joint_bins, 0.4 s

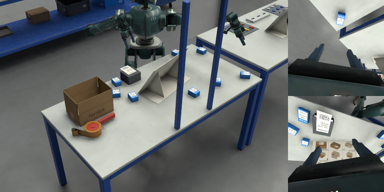R joints 92 42 -60 114 103 -100 6, 397 -109 269, 11 30 -95, -94 35 0, 100. L joints 119 67 -93 51 55 -99 55, 442 717 319, 8 52 -85, -99 15 0, 74. Torso joints 307. Base. Camera 2629 17 1468, -80 -1 -60, -1 100 -1

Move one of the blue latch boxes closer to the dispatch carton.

128 128 128 128 128 128 128 231 128 128 128 128 128 128 128 171 128 123 137 126
